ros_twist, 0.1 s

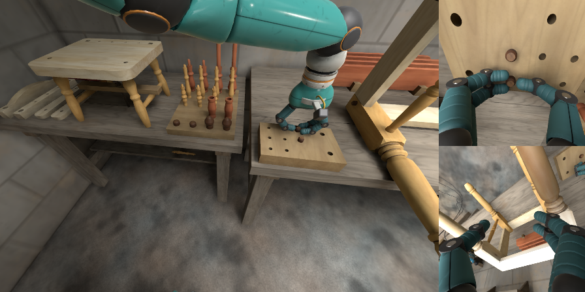R 585 -293 1103, 19 -6 -98, 11 99 -4, 72, tips 0 -45 146, 12 43 146, -12 44 146. L 574 54 715, 8 -5 -100, -44 90 -8, 10, tips 0 15 129, 12 -12 131, -12 -11 131. Base. Head 34 48. Camera 173 44 1025, 55 38 -74, 56 -83 0

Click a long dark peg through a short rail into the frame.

right_twist: {linear: {x: 0.000, y: 0.000, z: 0.000}, angular: {x: 0.00, y: 0.00, z: 0.00}}
right_gripper: {position: 0.072}
right_thumb: {thumb_x: 0.000, thumb_y: 0.000, thumb_z: 0.000}
right_index: {index_x: 0.000, index_y: 0.000, index_z: 0.000}
right_middle: {middle_x: 0.000, middle_y: 0.000, middle_z: 0.000}
left_twist: {linear: {x: 0.000, y: 0.000, z: 0.000}, angular: {x: 0.00, y: 0.00, z: 0.00}}
left_gripper: {position: 0.004}
left_thumb: {thumb_x: 0.000, thumb_y: 0.000, thumb_z: 0.000}
left_index: {index_x: 0.000, index_y: -0.039, index_z: -0.009}
left_middle: {middle_x: 0.000, middle_y: 0.014, middle_z: 0.000}
cmd_vel: {linear: {x: 0.000, y: 0.000}, angular: {z: 0.00}}
head: {pan: 0.00, tilt: 0.00}
